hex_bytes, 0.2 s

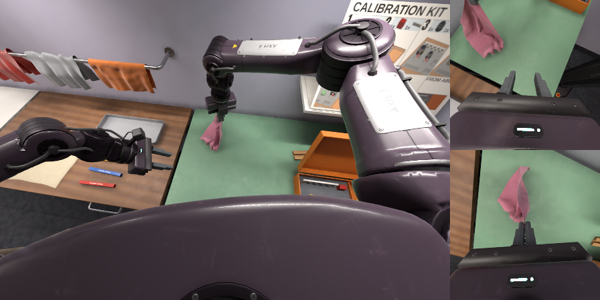R -17 520 434, -2 100 5, 96 0 28, 2. L -200 487 215, 59 79 15, 24 1 -97, 40. Base. Head -6 62. Camera 711, 0 88 47, 100 0 0

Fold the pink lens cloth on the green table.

77582B6658107ED72BFFF8477A78928529207BDA20800800800800800
